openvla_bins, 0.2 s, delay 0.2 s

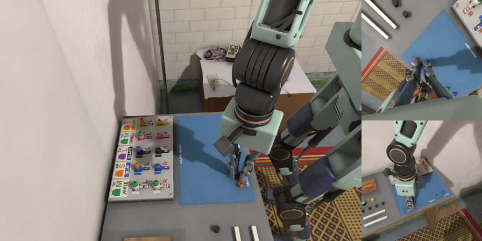R 132 114 572, 4 69 72, -88 -32 35, 9. Base. Camera 514, -4 -70 -72

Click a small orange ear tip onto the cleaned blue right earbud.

101 118 121 129 148 148 16 128 128 128
